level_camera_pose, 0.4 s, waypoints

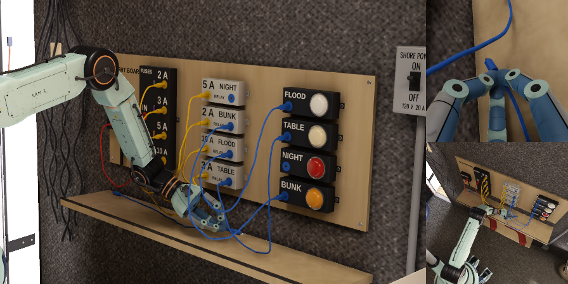R 35 540 1779, 81 52 -27, -52 85 8, 0, tips 0 -5 148, 6 3 148, -5 3 149. Base. Camera 583, 0 18 98, 100 -2 0
R509635695581552473448585508000t500500500i500500500m500500500 B500500500

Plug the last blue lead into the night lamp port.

R505628670572561466437577505071t500542461i454473437m546473436
